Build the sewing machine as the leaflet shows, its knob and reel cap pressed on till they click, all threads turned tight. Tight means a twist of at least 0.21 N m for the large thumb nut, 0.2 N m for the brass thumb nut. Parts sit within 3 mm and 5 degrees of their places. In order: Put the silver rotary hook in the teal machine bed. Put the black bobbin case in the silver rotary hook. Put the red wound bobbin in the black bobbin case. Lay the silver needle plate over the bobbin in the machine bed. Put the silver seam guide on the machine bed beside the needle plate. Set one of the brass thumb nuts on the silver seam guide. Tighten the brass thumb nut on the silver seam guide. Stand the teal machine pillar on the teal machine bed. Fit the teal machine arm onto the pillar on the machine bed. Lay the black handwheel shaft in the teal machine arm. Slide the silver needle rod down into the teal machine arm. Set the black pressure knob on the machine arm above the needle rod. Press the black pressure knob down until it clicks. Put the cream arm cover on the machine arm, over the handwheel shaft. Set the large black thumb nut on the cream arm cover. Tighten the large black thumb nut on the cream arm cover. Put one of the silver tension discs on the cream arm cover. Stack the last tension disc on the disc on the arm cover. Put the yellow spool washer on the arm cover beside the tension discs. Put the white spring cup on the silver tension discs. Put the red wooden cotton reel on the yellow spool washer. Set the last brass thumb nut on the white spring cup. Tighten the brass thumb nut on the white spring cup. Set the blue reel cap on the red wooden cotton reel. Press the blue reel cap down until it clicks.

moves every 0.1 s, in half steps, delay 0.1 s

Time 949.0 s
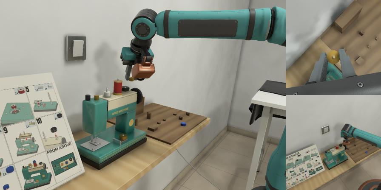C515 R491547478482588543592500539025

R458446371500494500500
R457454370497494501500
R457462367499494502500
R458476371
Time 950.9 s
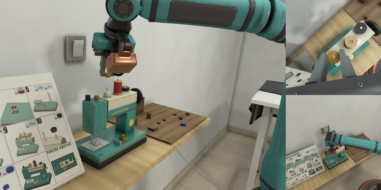C515 R476537434479588543590500544025

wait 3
R502512501
R504526502498500499500
R504538502
R504540502
R502534501
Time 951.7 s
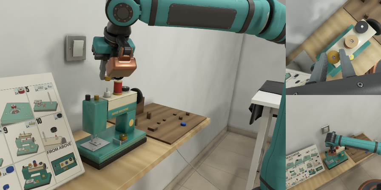C515 R476541434480588542590500544025

R503528499
R503522499
R504518500
R504512502
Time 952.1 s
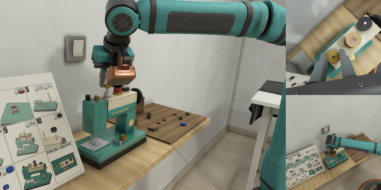C515 R476547434480589542590500544025

hold
hold
hold
R502498501500500500510
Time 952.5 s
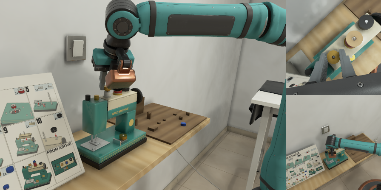C515 R476548435480589542590500544025

R502498501500500500507
hold
hold
R504498500498500499500
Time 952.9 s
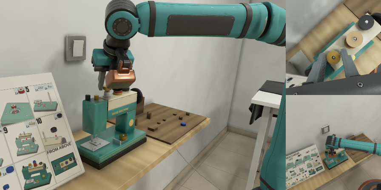C515 R476549435480589542590500544032

R504498500493500496500
R503498499484500492500
R504498497474500490500
R504500497466500483500
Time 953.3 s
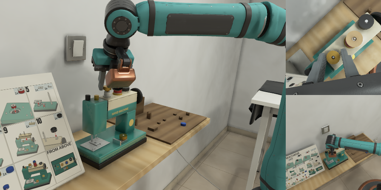C515 R476549435482590539590500544032

R505500498460500481500
R504498497459500480500
R504496497460500483500
R504496497463500484500
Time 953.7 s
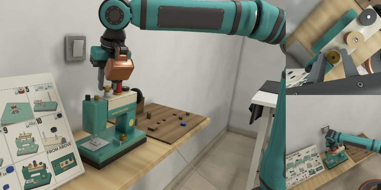C515 R477549434491598520590499544032

R504496497471500486500
R504496497480500490500
hold
hold
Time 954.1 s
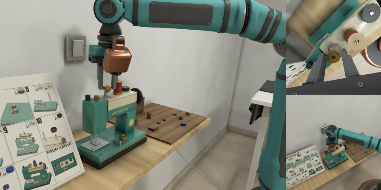C515 R477549434499600502590500544032

hold
hold
R502498501500544500485
R504498502500590500500
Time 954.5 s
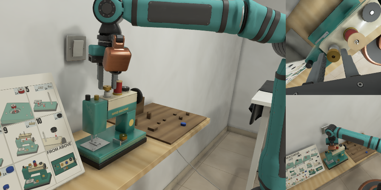C515 R477549433500600500590500543031

R502498501500626500500
R502498501500640500500
R502498500500646500500
R502498502500648500490
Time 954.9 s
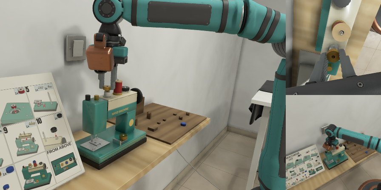C515 R477549434500600500597500478024

R503498501500648500500
R503498501500648500500
R503498500501648501500
R503498500502648501500
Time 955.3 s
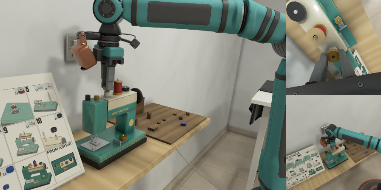C515 R477549434500600500539500408024

R502498501502648501500
R504498501500650500500
R502498500500650500500
R502498502500648500500
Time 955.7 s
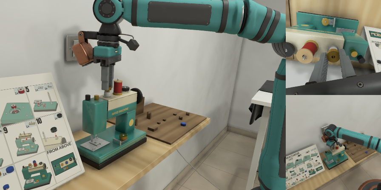C515 R477549434500600500458500409024

R503498501502648499500
R503498500500648500500
R503498500500648500500
R503498499500648500500
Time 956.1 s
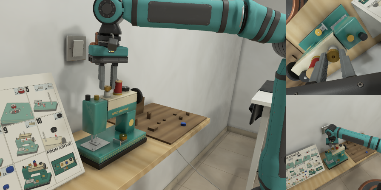C515 R477549434500600500404500471024

R502500501501648498500
R502500500500648500500
R502500500500648500500
R503500501500644500500
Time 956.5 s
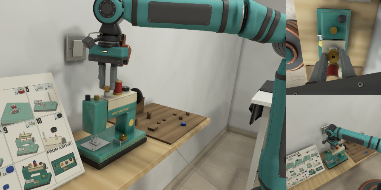C515 R477549434500600500409500542024

R503500501500608500500
R503498500500562500500
hold
hold
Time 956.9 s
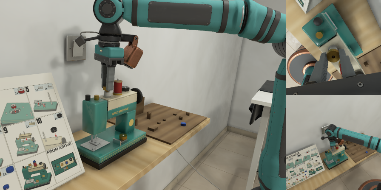C515 R477549434500600500446500584024

hold
hold
R503498499500454500510
R503500499500408500506
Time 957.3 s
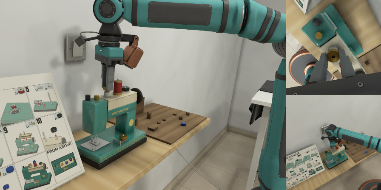C515 R477549434500600500447500584024

R503500499500370500500
R503498500500356500500
R503496500500352500500
R503496501500352500500
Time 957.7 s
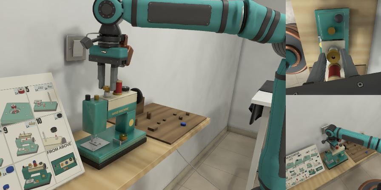C515 R477549434500600500405500531030

R502498502500352500500
R504498500500352500500
R504498501500352502500
R504498500499352502500
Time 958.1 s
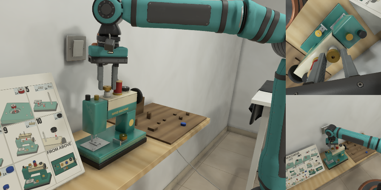C515 R477549434500600500419500441030

R503498500499352502500
R503498500500352500500
R503498501500352500500
R503496501500352500500
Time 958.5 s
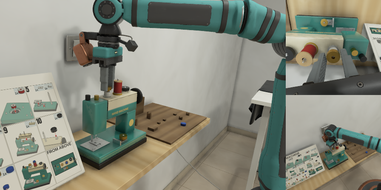C515 R477549434500600500489500401030

R502496502500352500500
R502496500500352500500
R502498501500352500500
R503498499498352499500
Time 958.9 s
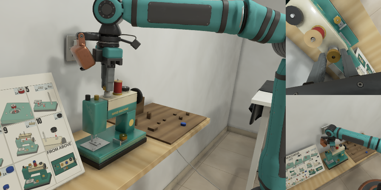C515 R477549434500600501567501425030

R503498500499352499500
R503498500500352500500
R503498501500350500500
R504498501500358500500
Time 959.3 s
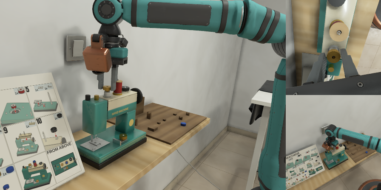C515 R477549434500600500599500489030

R504498500500398500500
R502498500500452500486
R503496499500524500500
R503496499500586500500
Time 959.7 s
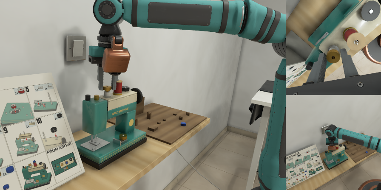C515 R477549434500600500592500540024

R503498499500624500500
R502498500500642500500
R502498500500646500500
R502498500500648500490
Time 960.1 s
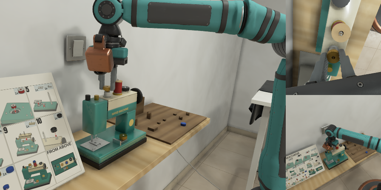C515 R477549434500600500597500476023

R503498501500648500500
R503498501500648500500
R503498500500650500500
R503498499500650500500
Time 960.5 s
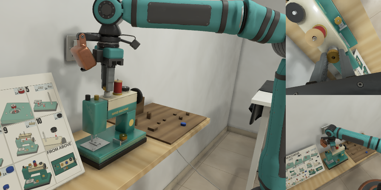C515 R477549434500600500537500407023

R502498501500648500500
R502498500500648500500
R502498500500648500500
R502498501500648500500
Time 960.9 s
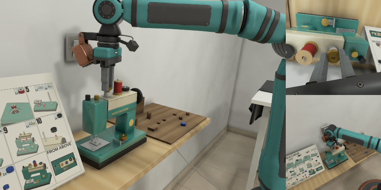C515 R477550434500600500456500410023

R503498501500648500500
R503498500500648500500
R503498500500648500500
R502498501500650500500
